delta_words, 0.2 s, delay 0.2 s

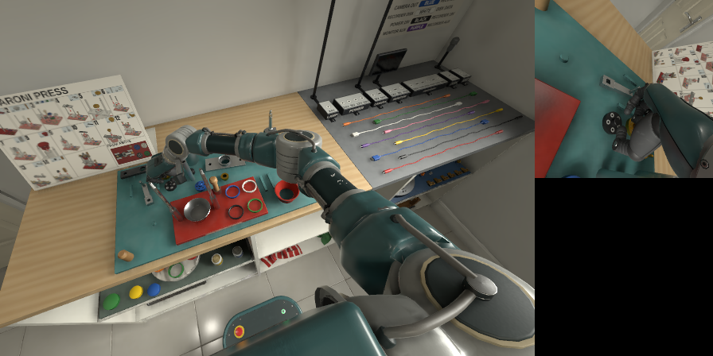R -343 601 397, -8 99 15, -98 -5 -20, 11, tips 17 29 106, 18 65 108, 6 44 74, -10 40 66, -22 39 60. Base. Camera 639, 0 83 56, 100 0 0

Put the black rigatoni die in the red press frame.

R down 18 close 8t501506498i501494498m500500496r500500496l501500496
